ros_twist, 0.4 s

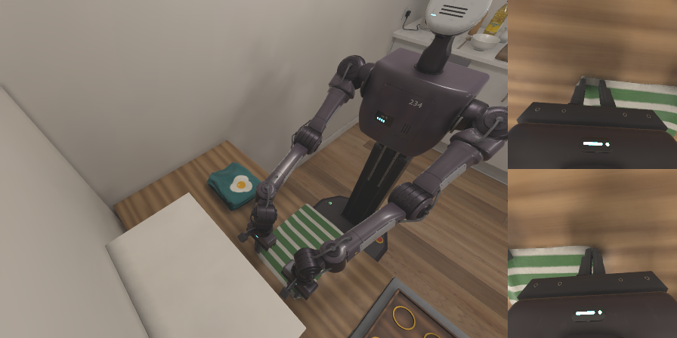R 680 -103 817, 19 4 -98, 0 -100 -4, 2. L 690 87 816, 14 0 -99, -1 -100 0, 24. Base. Camera 931 190 1725, -42 -51 -75, -75 66 -3

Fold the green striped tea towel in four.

right_twist: {linear: {x: 0.000, y: 0.000, z: 0.000}, angular: {x: 0.00, y: 0.00, z: 0.00}}
right_gripper: {position: 0.000}
left_twist: {linear: {x: 0.001, y: -0.008, z: -0.001}, angular: {x: 0.01, y: 0.00, z: 0.00}}
left_gripper: {position: 0.016}
cmd_vel: {linear: {x: 0.000, y: 0.000}, angular: {z: 0.000}}
